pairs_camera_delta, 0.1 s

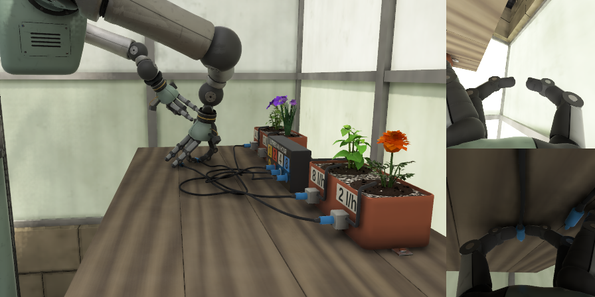R -83 44 1247, -20 91 37, -81 6 -58, 10, tips 0 -15 129, 23 102 130, 0 13 131, -23 102 130. L -166 -137 1548, 51 68 53, -61 -14 78, 15, tips 0 17 129, 23 -103 129, 0 -15 131, -23 -103 129. Base. Camera 1099, 0 -98 -19

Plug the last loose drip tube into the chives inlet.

R: position x=-1 y=+2 z=-1 rotation rx=+0.0 ry=-0.1 rz=+0.3 grip=-10 thumb thumb_x=+0 thumb_y=+16 thumb_z=-12 index index_x=+0 index_y=-4 index_z=+3 middle middle_x=+0 middle_y=-28 middle_z=-23 ring ring_x=+0 ring_y=-4 ring_z=+3 | L: position x=+0 y=+0 z=+0 thumb thumb_x=+0 thumb_y=+0 thumb_z=+0 index index_x=+0 index_y=+0 index_z=+0 middle middle_x=+0 middle_y=+0 middle_z=+0 ring ring_x=+0 ring_y=+0 ring_z=+0 | base forward=+0 left=+0 turn_left=+0.0
